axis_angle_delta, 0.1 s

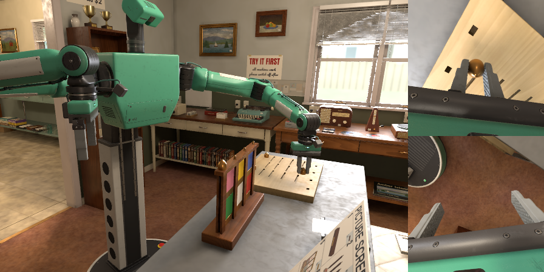R 437 -411 320, 0 0 -100, 82 -58 0, 110. L 656 393 93, 0 -1 -100, -76 -64 0, 24. Base. Camera 1106 -704 527, -66 71 -25, 73 68 1

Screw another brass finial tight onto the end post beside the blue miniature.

right position: 0.0 0.0 0.0
left position: -0.7 -1.5 1.6; rotation: 0.01 0.00 1.00 9.5; gripper: 0.0
base: 0.0 0.0 0.0
